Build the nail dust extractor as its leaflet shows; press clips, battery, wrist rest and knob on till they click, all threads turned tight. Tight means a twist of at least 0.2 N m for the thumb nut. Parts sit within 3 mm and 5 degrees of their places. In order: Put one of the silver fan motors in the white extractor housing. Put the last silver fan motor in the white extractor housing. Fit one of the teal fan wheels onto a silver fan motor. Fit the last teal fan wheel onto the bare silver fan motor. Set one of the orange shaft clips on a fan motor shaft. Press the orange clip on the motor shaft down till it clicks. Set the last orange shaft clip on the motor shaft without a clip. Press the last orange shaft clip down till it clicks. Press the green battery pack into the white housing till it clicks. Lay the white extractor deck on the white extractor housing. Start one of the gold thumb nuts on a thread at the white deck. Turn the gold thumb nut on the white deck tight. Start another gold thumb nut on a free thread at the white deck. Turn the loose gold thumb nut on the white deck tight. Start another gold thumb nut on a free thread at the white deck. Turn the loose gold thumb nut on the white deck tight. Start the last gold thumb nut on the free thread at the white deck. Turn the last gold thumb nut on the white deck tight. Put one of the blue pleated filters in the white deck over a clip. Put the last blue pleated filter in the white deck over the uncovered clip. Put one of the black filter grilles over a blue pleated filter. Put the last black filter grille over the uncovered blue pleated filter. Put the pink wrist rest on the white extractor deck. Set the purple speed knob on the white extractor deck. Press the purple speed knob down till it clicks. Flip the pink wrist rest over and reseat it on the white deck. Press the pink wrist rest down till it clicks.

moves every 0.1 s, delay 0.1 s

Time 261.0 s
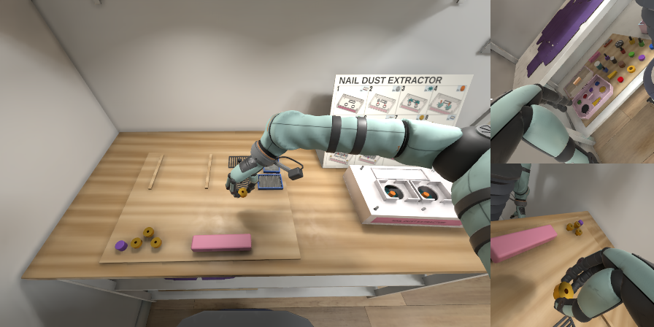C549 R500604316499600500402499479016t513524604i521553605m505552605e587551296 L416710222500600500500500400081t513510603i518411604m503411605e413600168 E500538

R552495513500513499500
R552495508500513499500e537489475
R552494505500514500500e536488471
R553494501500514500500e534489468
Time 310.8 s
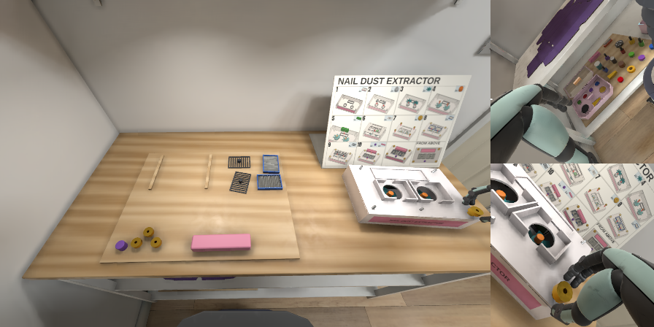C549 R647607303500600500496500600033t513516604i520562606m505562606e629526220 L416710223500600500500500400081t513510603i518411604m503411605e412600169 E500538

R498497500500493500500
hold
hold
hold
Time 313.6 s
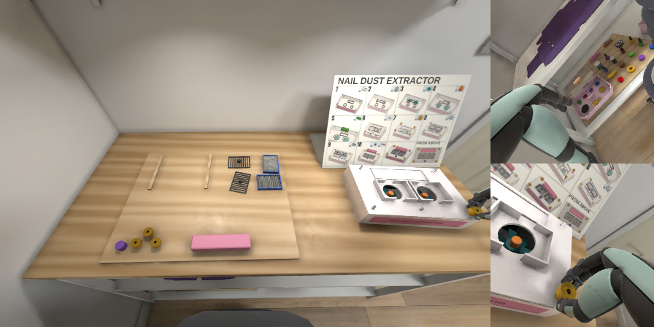C549 R646607302499600500554501584015t510525604i520553605m506553605e628522221 L416710222500600500500500400081t513510603i518411604m503411605e412600168 E500538

R499497500500548500500m498484492
R499498500499549499500
R498498499499536499500
R498497499499516499500t512530487
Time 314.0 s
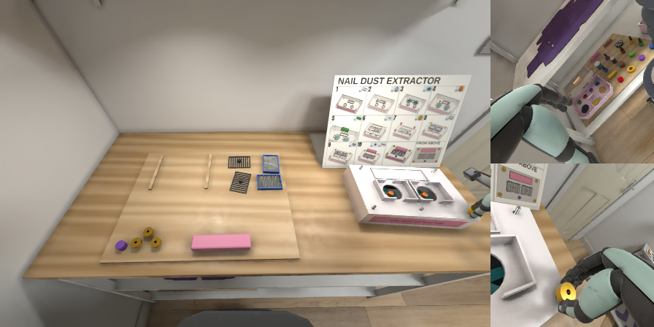C549 R646607302500600501595500533015t506525603i520551605m507553605e630526228 L416710222500600500500500400081t513510603i518411604m503411605e412600168 E500538

Rt515529487m497483492
R499497498500501500500
Rt516530486m497482491
hold
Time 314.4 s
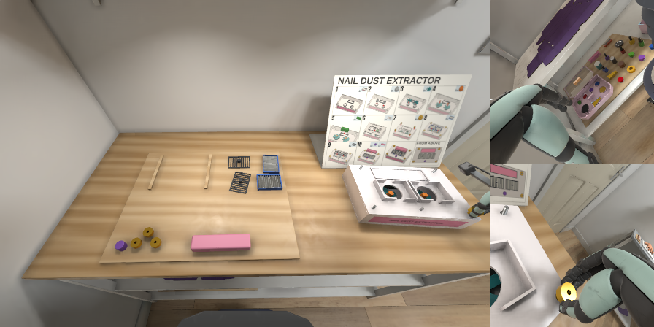C549 R646607302500600501597500526015t506525603i520551605m505553605e630527230 L416710222500600500500500400081t513510603i518411604m503411605e412600168 E500538

R499497499500508500500t516530486m501484493
R499497500500518500500i497482493m504492496
R499497501500517500500
R498498501500509500500i495481492m501490495
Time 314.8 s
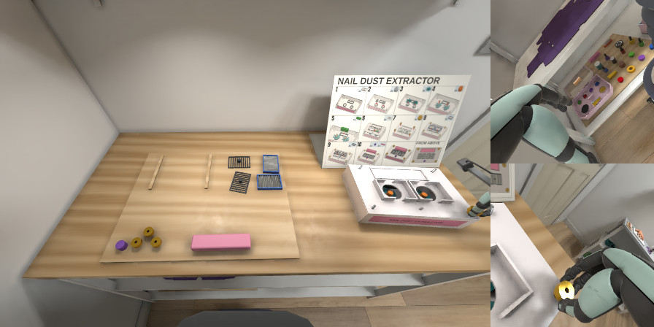C549 R646607302500600501599500511012t508526603i523552606m504549604e630528233 L416710223500600500500500400081t513510603i518411604m503411605e412600169 E500538

R498498501
Rt515529486i493480491
hold
R499498500500500500500
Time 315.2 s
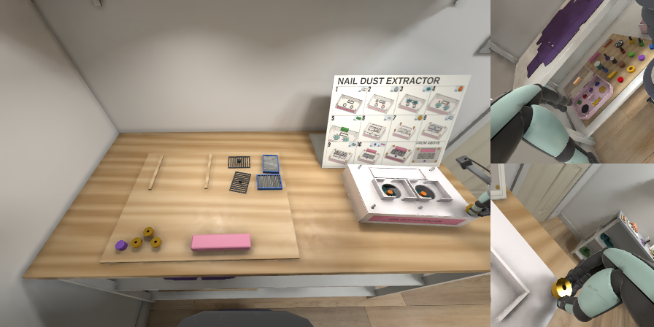C549 R646607302500600501600500506008t512528603i516554606m505544601e630529234 L416710223500600500500500400081t513510603i518411604m503411605e412600169 E500538

Rt507519491i502480493m499496499
Rt497513493i502490497
Rt496513493m500498500
Rt496515492i502488495m500497499
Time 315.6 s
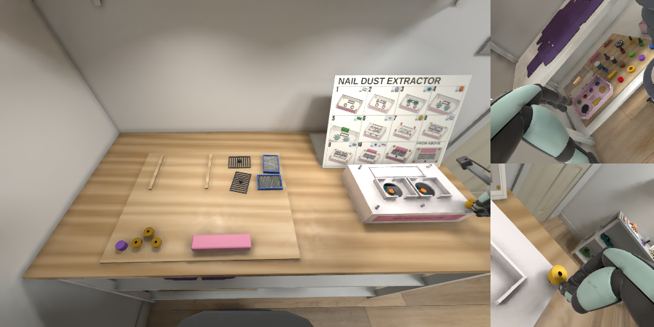C549 R646607301500600501600500506000t520541599i516544604m504537599e630529234 L416710222500600500500500400081t513510603i518411604m503411605e412600168 E500538

Ri499486494
Rm500497500
Rt497514491i497486494
hold
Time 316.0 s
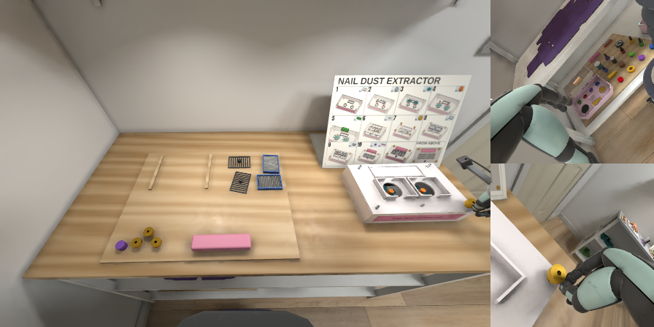C549 R646607302500600501600500506000t520542599i518547605m504534598e630529234 L416710222500600500500500400081t513510603i518411604m503411605e412600169 E500538

Rt498513491
Rt499512491
Rt499507494i503489496m500503501
R499497500t497491501i504501500m501515505
Rt496473504i504516502m500527506
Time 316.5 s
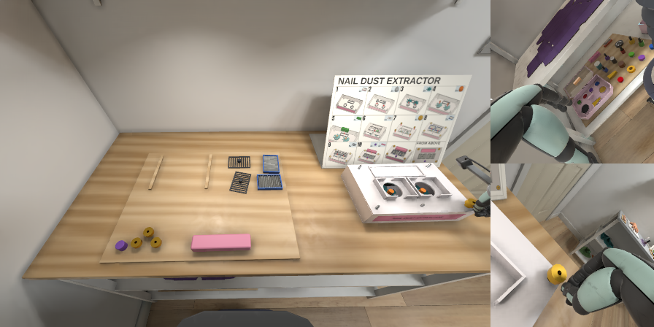C549 R646607302500600501600500506000t518542598i515546605m504535599e630529234 L416710222500600500500500400081t513510603i518411604m503411605e412600168 E500538

R499498500t495469504i503523502m501528505
Rt497476503i503519501
Rt499488501
R499498499t500497501i501502499
